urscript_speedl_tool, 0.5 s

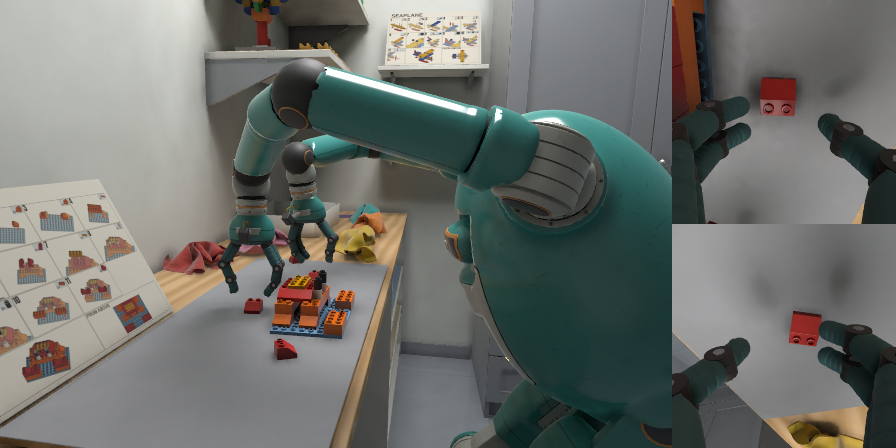R -44 258 1114, 18 97 14, -85 8 51, 53, tips 0 -36 145, 12 35 146, -12 35 146. L -164 280 930, -1 100 -1, -100 -1 7, 53, tips 0 36 146, 12 -34 147, -12 -34 146. Base. Camera 338, 0 16 99, 100 -1 0

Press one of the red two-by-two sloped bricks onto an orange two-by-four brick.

speedl(in_tool([-0.029, 0.033, 0.035, 0.08, -0.01, 0.26]), a=5) # right
rq_move(147) # right
set_thumb([0.000, 0.000, 0.000]) # right
set_index([0.000, 0.000, 0.000]) # right
set_middle([0.000, 0.000, 0.000]) # right
speedl(in_tool([0.000, 0.000, 0.000, 0.00, 0.00, 0.00]), a=5) # left
rq_move(147) # left
set_thumb([0.000, 0.000, 0.000]) # left
set_index([0.000, 0.000, 0.000]) # left
set_middle([0.000, 0.000, 0.000]) # left
set_base([0.000, 0.000, 0.000])
